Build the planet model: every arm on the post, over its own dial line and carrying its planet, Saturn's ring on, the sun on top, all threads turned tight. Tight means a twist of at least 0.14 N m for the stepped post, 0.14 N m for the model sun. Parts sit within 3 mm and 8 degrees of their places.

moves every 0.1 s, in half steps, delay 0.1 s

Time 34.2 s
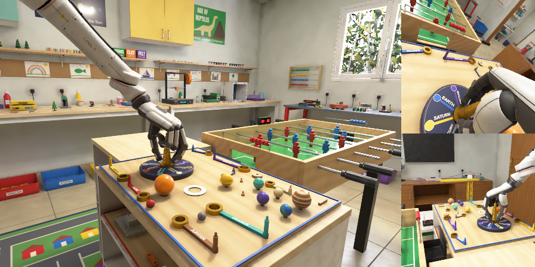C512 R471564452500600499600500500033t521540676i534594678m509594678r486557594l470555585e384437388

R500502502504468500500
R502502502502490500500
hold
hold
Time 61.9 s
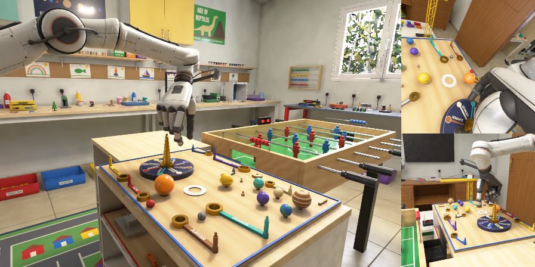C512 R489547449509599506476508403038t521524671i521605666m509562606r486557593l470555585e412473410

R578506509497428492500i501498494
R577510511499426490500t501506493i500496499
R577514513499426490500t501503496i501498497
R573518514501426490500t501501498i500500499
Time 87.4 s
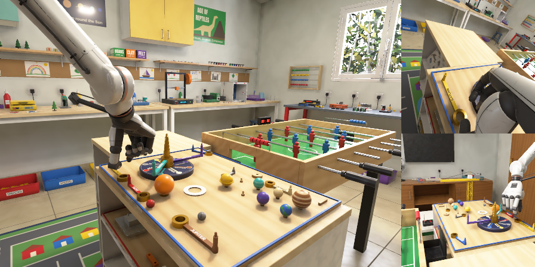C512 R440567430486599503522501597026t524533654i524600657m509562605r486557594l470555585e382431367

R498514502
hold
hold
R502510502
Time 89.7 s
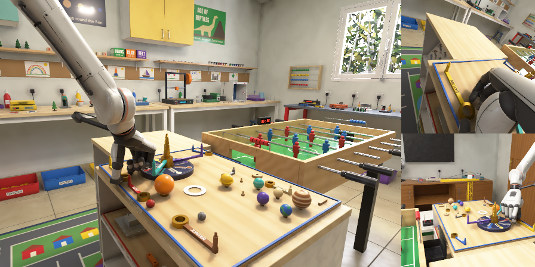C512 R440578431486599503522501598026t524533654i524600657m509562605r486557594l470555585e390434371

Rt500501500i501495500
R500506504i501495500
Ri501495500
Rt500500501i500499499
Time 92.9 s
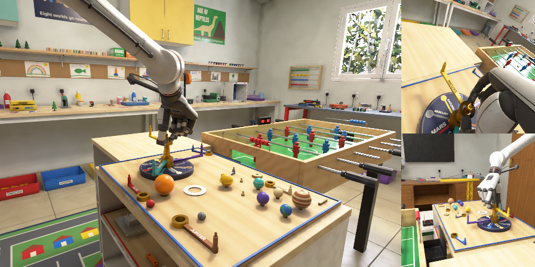C512 R472555451484599503534503594017t523539654i525592657m509564588r485561579l469559572e397439377

R500538502
R500526502
R502522502t505521491
R502522502
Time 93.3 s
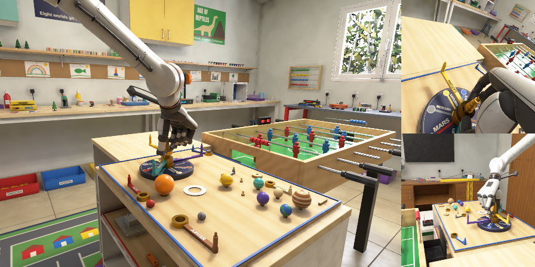C512 R472563451485599503534503594017t523539654i525592657m509564588r485561579l469559572e400441379

R500520502
R500512504
hold
hold
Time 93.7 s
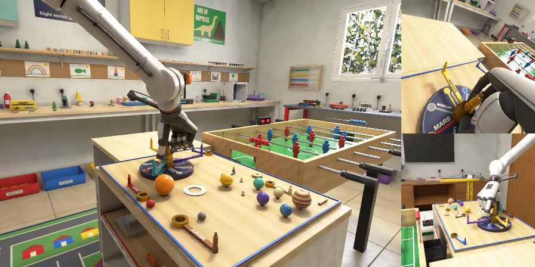C512 R472565451485599503534502594018t524539654i525592657m509564588r485561579l469559572e401442380

R500504504498496500500
R500504504498490500500
hold
R500504502
hold
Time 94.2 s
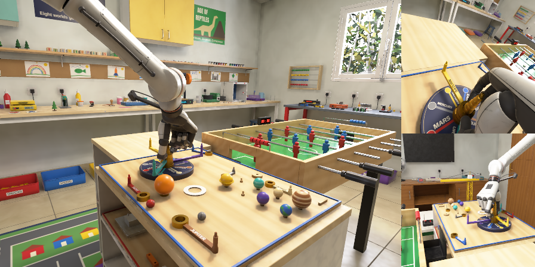C512 R472565451485599502530503595018t524539654i525592657m509564588r485561579l469559572e402443380

hold
Rt502511496i501490496
Rt501500500i500499500
Rt500499500i500501500
Rt500498500i500501500
Rt500498500i500502500
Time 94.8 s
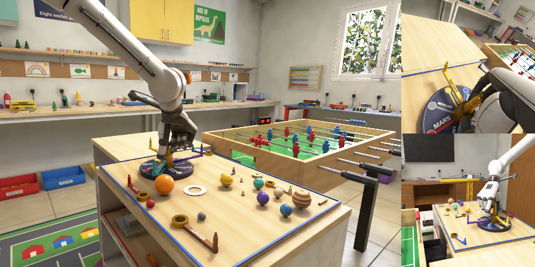C512 R472565451485599502530503595021t524537655i525594657m509564588r485561579l469559572e402443380

Rt500498500i500502500
Rt499495501i499506500m500498506r500498505l501498505
Rt499498500i499504499m500497510l500498505
Rm500497511r500497509l501497508
Rm500500509r500499506l500499505
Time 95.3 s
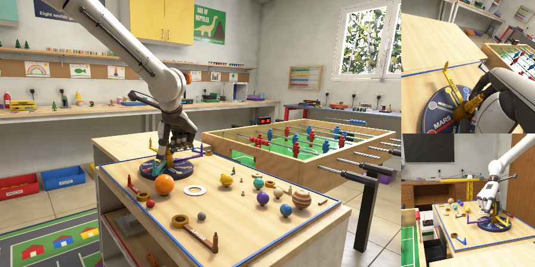C512 R472565451485599502530503595026t523533655i524599656m509561596r486559584l469557576e402443380

R502494502m500501506r500500505l500500504
R502480502m500501504r500500503l501500502
R504458500r500500503l501500502
R507436493l501500502
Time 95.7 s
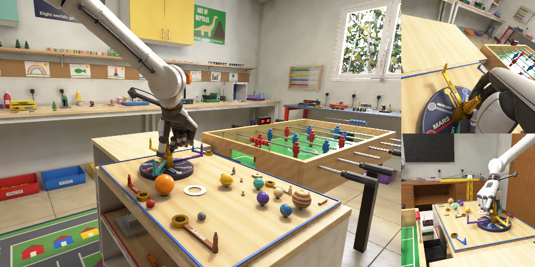C512 R472562451485599502530503595025t523534654i524599656m509562604r486558591l469556582e401442379

R524436468500502500500m500500501r500499502l500500502
R546462433500506500500
R565496407500510500500l501499501
R569520399500510500500
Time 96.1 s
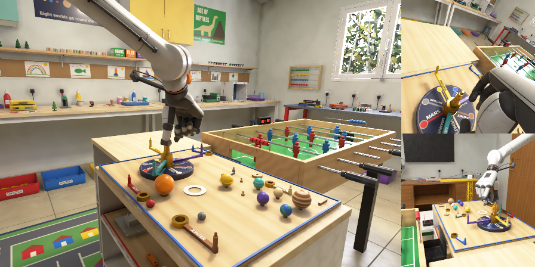C512 R479551441486599503533502594025t523534654i524599656m509562605r486557593l469556584e398439374

R564534396500510498500
R552538393498510498500
R537536387498510498500
R519536381498510498500
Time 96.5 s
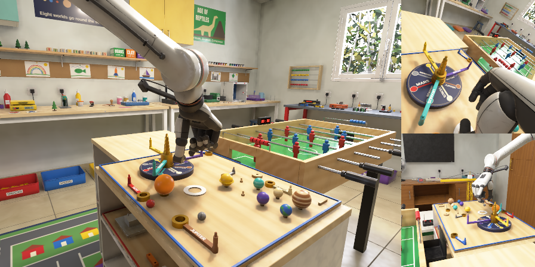C512 R491557417487599505540501592025t523534654i524599656m509562606r486557594l470555584e404441367

R503536378498510498500
R493534379498508496500
R491534380496508498500
R489536384496508500500
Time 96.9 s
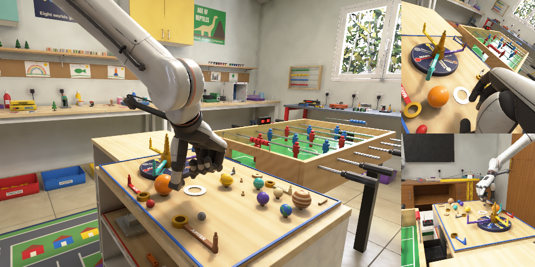C512 R491564390490599506546499589025t523534654i524599656m509562606r486557594l470555584e404441357

R489536400496506500500
R492534429498504500500
R496526463498502500500
R499514488
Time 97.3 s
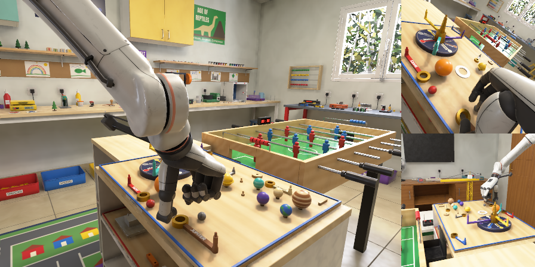C512 R489571371491599507550499586025t523534654i524599656m509562606r486557594l470555584e405441349

hold
hold
hold
hold
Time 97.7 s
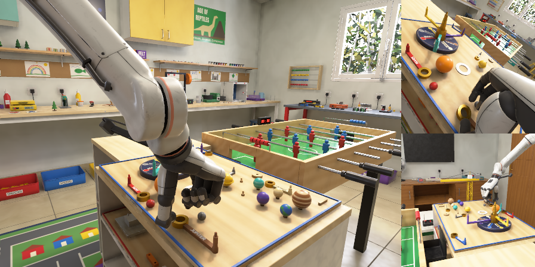C512 R489572370491599506550499586025t523534654i524599656m509562606r486557594l470555584e406442348

R502518504498502500500
R502534504
R502536504
R502524502
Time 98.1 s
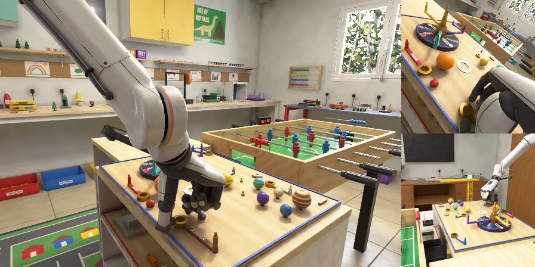C512 R489576370491599505551500586025t523534654i524599656m509562606r486557594l470555584e407443348

R500512502
hold
hold
Rt501504500i500498500
Rt501506500i500496500
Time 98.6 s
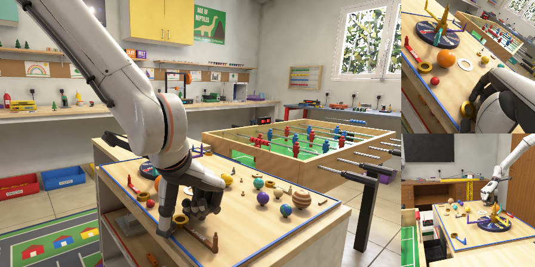C512 R490578370491599505551500586025t523534654i524599656m509562606r486557594l470555584e409444348

Ri500496500
R502504502i501496500
Ri500496500
Rt500501500i500496500
Rt500501499i500497499m500500499
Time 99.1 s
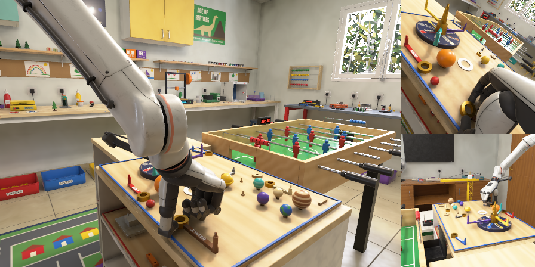C512 R490578370491599505551500586017t524540654i524594656m509562606r486557594l470555584e409444348

Rt501509497i502490496m500500496r500501497l500501497
Rt502517493i503483492m500499495r500500496l501500496
Rt502519493i503482492m500500495r500500496l501501496
R500498502t502520492i503480491m500500495r500500496l501501496
R500486502m500500496r500500496
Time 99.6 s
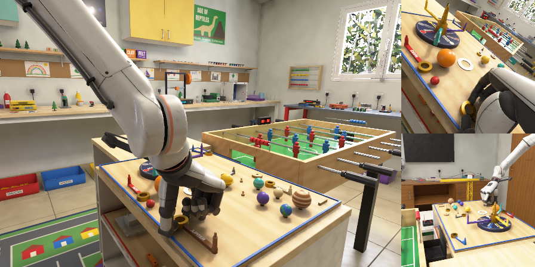C512 R490578370491599505551500586014t524541654i525592656m509561600r486557589l470556580e409444348

R500468504t502520492i504480491m500500496r500501496l500501497
R498446514500498500500m500500496r500501496l500501497
R495432530500492500500m500500496r500501496l500501497
R487434563500484502500m500500496r500501496l500501497
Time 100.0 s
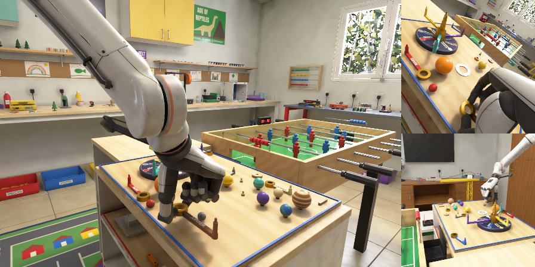C512 R489569372492600505550500586014t524541654i525592656m509561594r486558584l470558576e405441349

R481444597500476502500
R477454618500470502500m500502498r499502498l500501498
R474462622500468502500
R472466622500468500500m500502498r499502498
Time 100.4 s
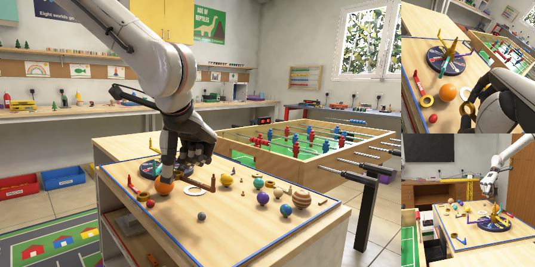C512 R485557392491600503533500594014t525541654i525592656m509563590r486559581l469559573e399437356

R474468624502468500500
R474468622502470502500
R474468624502470502500
R472468624502468502500
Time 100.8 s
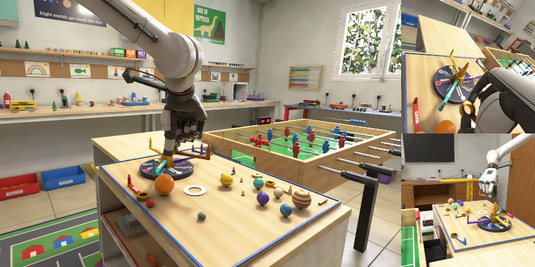C512 R480549417490600500511501599015t525541654i525592656m509564589r485560580l469559572e399438364

R472470622502468502500
R475474618502470500500
R478478608502474500500
R483492579502482500500
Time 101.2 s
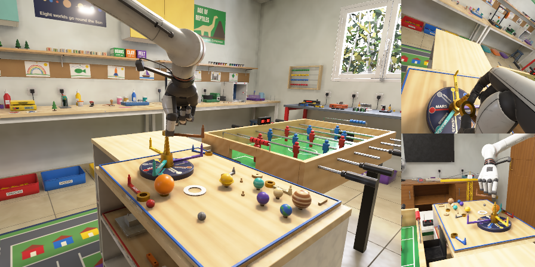C512 R474543442490600497487502599015t525541654i525592656m509564589r485560580l469559572e401441375

R490502551502488500500
R495506526
R501504510
hold
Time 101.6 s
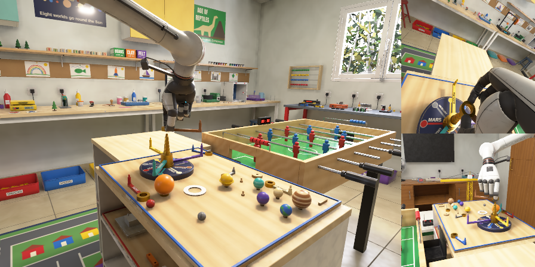C512 R472542452491599497479501598015t525541654i525592656m509564589r485560580l469559572e404444380

R502504502502500500500
hold
hold
R500526502502502500500
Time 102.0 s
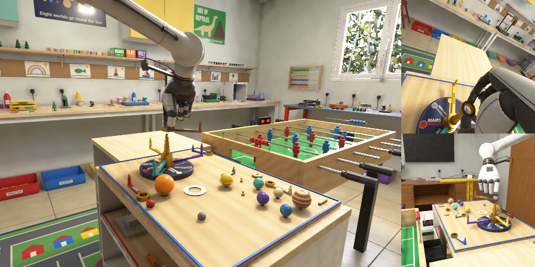C512 R472542452490600498479500598015t525541654i525592656m509564589r485560580l469559572e404444380

R500550502
R500564502
R500562502
R500552502
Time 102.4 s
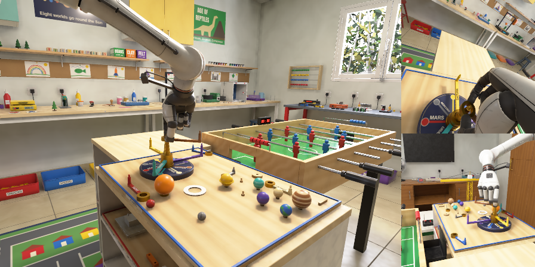C512 R472552452490599499480499598015t525541654i525592656m509564589r485560580l469559572e406446381

R500540502
R500528502
R502524502
R502520504
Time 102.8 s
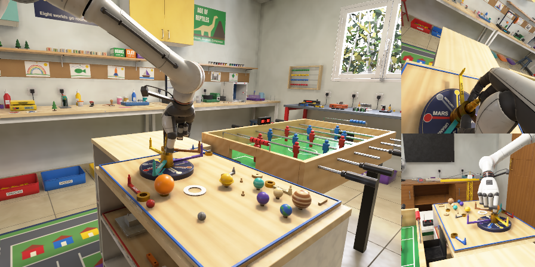C512 R472560452490599499480499598015t524542654i525592656m509564589r485560580l469559572e409449382

R500520502
R500514502
hold
hold
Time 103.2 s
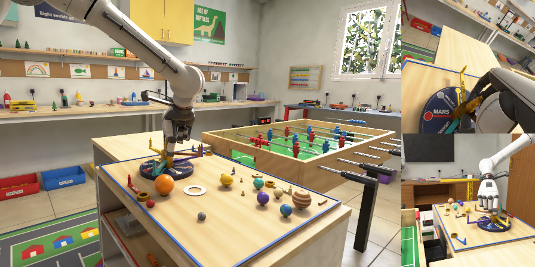C512 R472563452490600499480499598015t524542654i525592656m509564589r485560580l469559572e410450383

hold
Rt501510497i501489496
Rt501500500i500499500
Rt500499500i500501500
Rt499498500i500502500
Rt499498500i500502500
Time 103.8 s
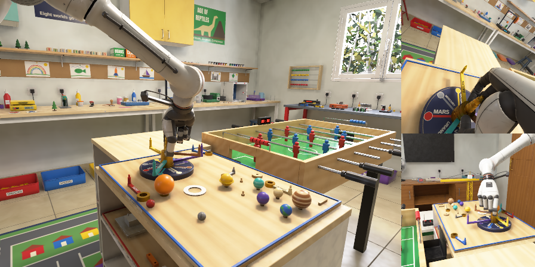C512 R472563452490600499480499598017t525540654i525593657m509564589r485560580l469559572e410450383

Rt500497500i500502500
Rt500497500i500503500
Rm500500501r500500501l500500501
Rm500499507r501496504l500500504
Ri499501499m500499508r500497509l501497507
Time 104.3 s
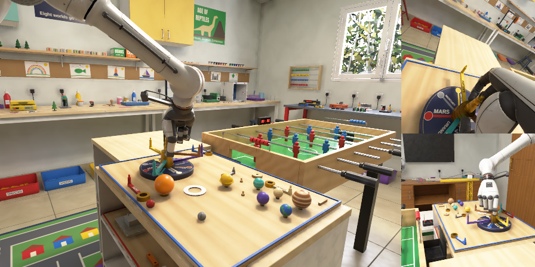C512 R472563452490600499480499598023t524536654i525597657m509564589r485560580l469559573e410450383

R502494502m500500508r500499506l501498505
R502480502i499500500m500500508r500500504l502496505
R502458502500502500500m500499507r500500503l501498504
R504436500500508500500m500499506
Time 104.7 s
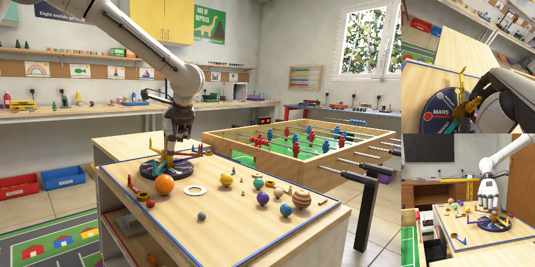C512 R472561451490600499480499598023t524536654i524598656m509563599r486557588l469556580e409449382

R513434491496522502500r500500503l500500502
R524452481492542501500r500500503l500500502
R535478474492560501500r500500503
R540498470490570503500
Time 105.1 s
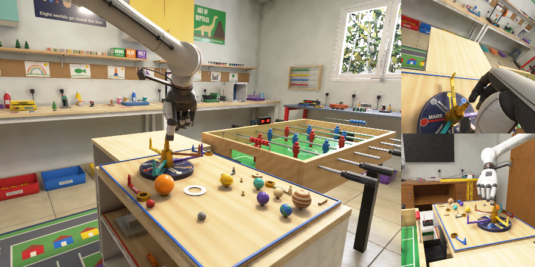C512 R475548449490599498498502600022t524536654i524597656m509562605r486557592l469555583e403443378

R540512468490570503500
R538516470492566503500
R533516471492562501500
R531516473492558501500
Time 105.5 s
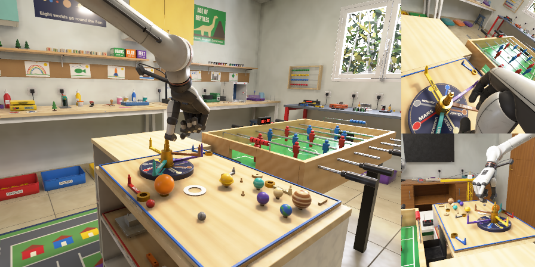C512 R483548442485599498547509588022t524536654i524597656m509562605r486557593l469555584e397438375

R525514471492554503500
R520514468494552501500
R510514465496552500500
R496514461496550500500
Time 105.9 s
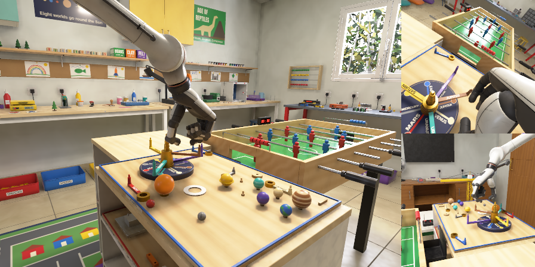C512 R488550435481598502579514560022t524536654i524597656m509562605r486557593l469555584e394437373

R485512458498544498500
R471512453498540496500
R461512451499538494500
R459512455497532494500
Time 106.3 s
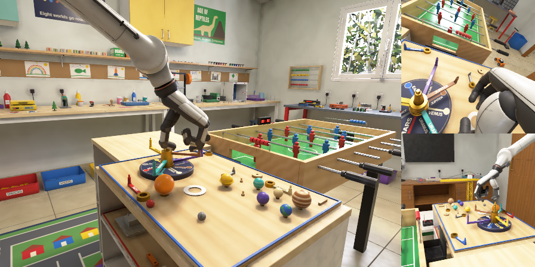C512 R485552425484598509595513530022t524536654i524597656m509562605r486557593l469555584e386432370

R460512459497528494500
R464510464496526496500
R464512466496524496500
R466512466496524496500
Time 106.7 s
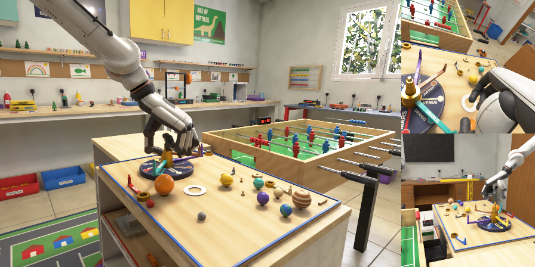C512 R477554416491599512599508507022t524536654i524597656m509562605r486557593l469555584e375429365

R466514466496524496500
R466516466496524496500
R466522466498524496500
R466528466498526496500
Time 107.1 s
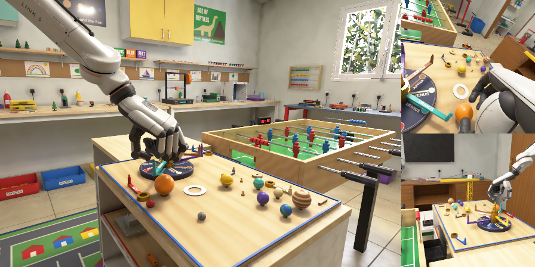C512 R470555408497599513599504489022t524536654i524597656m509562605r486557593l469555584e368427362

R466538466496524496500
R469550470496522498500
R476560479496516498500
R489560493
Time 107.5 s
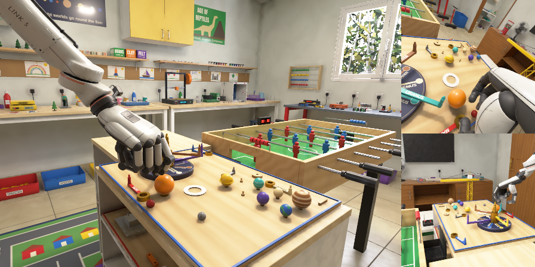C512 R463562400503599513596501471022t524536654i524597656m509562605r486557593l469555584e366427362

R498546500498502500500
R500522502
hold
R500502502500500500500
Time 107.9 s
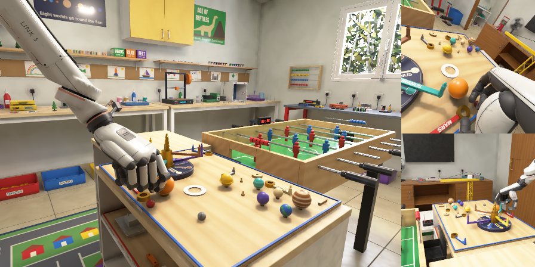C512 R461571398504599512595500468022t524536654i524597656m509562605r486557593l469555584e372428366

hold
hold
R502510502
R504518502
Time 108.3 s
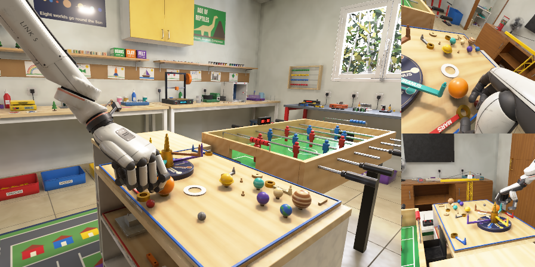C512 R461571398504599512595500467022t524536654i524597656m509562605r486557593l469555584e372428366

R504522502
R504518502
R504514502
R506510503
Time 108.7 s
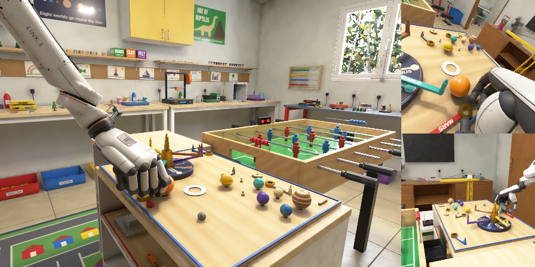C512 R462575398504599512595500468022t524536654i524597656m509562605r486557593l469555584e375429368

R510506499
R512504497
hold
R504502502
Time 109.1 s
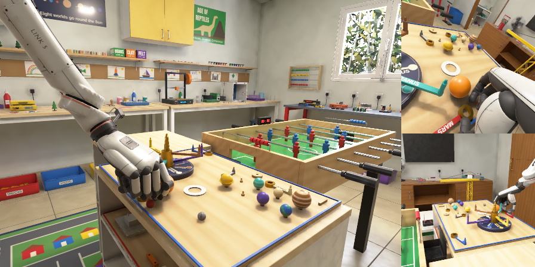C512 R464576398504599512595500468022t524536654i524597656m509562605r486557593l469555584e377429368

Rt500499501
hold
Rt499499501
R500508504
R500512504
hold
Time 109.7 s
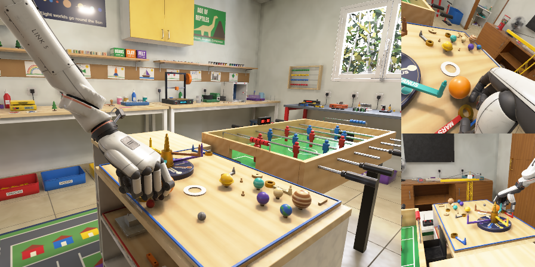C512 R464577398504599512595500468023t524535654i524597656m509562605r486557593l469555584e378430368

hold
hold
Rt501504501i501495500
hold
Ri501495500
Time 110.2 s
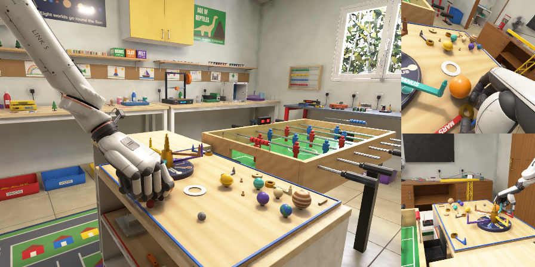C512 R464577398504599512595501468022t524536653i524596657m509562605r486557593l469555584e378430369

Rt499497501i500495500
Ri500495500
Rt500497502i500499500
Rt500506500i501493497m500500498r500500498l501501499
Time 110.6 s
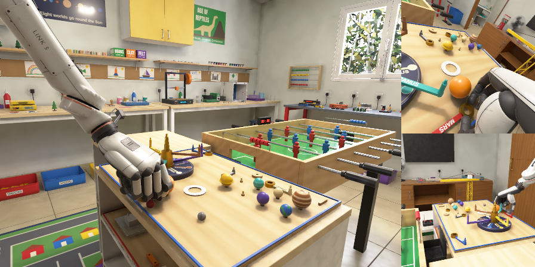C512 R464577398504599512595500468016t524538653i525590657m509562605r486557593l469555584e378430369

Rt501514497i503486493m500499495r500500496l501501496
Rt502520494i504481490r500500496
Rm500500495r500500496l501501496
R502498502t502521494i504479490m500500495r500500496l501501496
